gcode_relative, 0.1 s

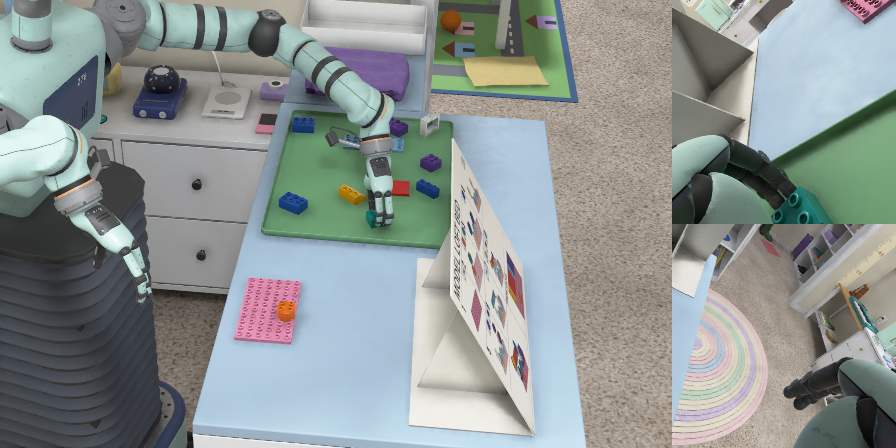R 413 -390 272, 0 0 -100, 93 -38 0, 81, tips 13 -10 103, 18 89 104, 3 90 105. L 620 215 23, 0 0 -100, -58 81 0, 33, tips 13 -16 104, 17 -61 105, 4 -62 105. Base. Camera 1026 -1397 1204, -23 77 -59, 95 31 3

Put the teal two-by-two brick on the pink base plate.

T2 G91 G1 X0.0 Y0.0 Z0.0 A0.0 B0.0 C0.0 S25.3
T2 M100 (thumb) 0.0 -1.6 0.0
T2 M100 (index) 0.0 2.5 0.0
T2 M100 (middle) 0.0 2.9 0.0
